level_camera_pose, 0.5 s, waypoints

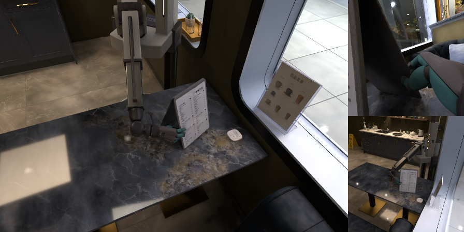R 71 903 723, 73 48 49, 66 -34 -66, 0, tips 16 43 119, 24 58 122, 5 57 121, -8 28 66, -17 31 57. Camera 1024, 2 74 67, 100 -3 0
R518726431573548549566466434000t500500500i500500500m500500500r500500500l500500500

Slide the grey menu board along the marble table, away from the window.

R500726430585547524543466416000t504524485i497486495m500488494r500500497
